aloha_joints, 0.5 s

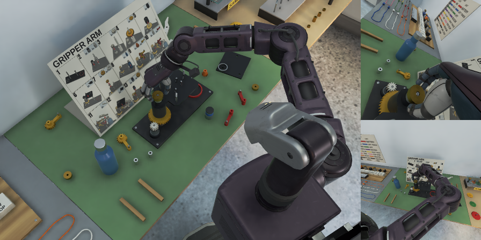R joints 98 29 -103 86 119 -50 -37, 522 2 174, 0 0 -100, 12 99 -1, 37, tips 13 15 104, 20 64 106, 5 64 106, -8 33 55, -18 33 50. Torso joints 609. Base. Camera -52 250 1022, 46 -26 -85, -50 -87 0
[1.703, 0.510, -1.805, 1.494, 2.079, -0.869, -0.654, 0.46, 0.013, 0.015, 0.104, 0.020, 0.064, 0.106, 0.005, 0.064, 0.106, -0.008, 0.033, 0.055, -0.018, 0.033, 0.050, 0.609, 0.000, 0.000, 0.000]

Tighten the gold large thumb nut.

[1.608, 0.394, -1.676, 1.215, 2.243, -1.233, -1.223, 0.45, 0.013, 0.015, 0.104, 0.020, 0.064, 0.106, 0.005, 0.064, 0.106, -0.008, 0.033, 0.055, -0.017, 0.033, 0.050, 0.609, 0.000, 0.000, 0.000]
